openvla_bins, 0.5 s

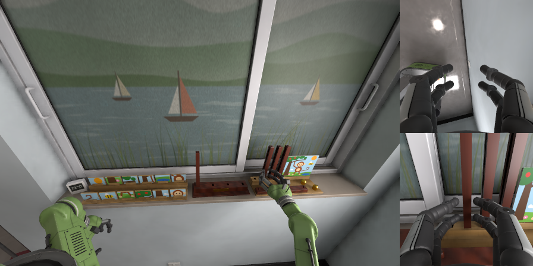R 349 214 692, -4 -45 89, 100 -2 4, 25, tips 18 -20 147, 18 20 147, -18 21 146, -18 -21 147. L -425 453 566, 1 80 60, 8 -60 80, 50, tips 18 33 146, 18 -33 147, -18 -33 147, -18 33 147. Base. Camera 1499, 0 -89 -45

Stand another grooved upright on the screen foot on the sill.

128 124 136 128 128 128 50 128 128 128 128 128 128 128 128 128 128 128 128 128 128 128 128 128 128 101 128 128 128 128 128 128 128 128 128 128 128 128 128 128 128
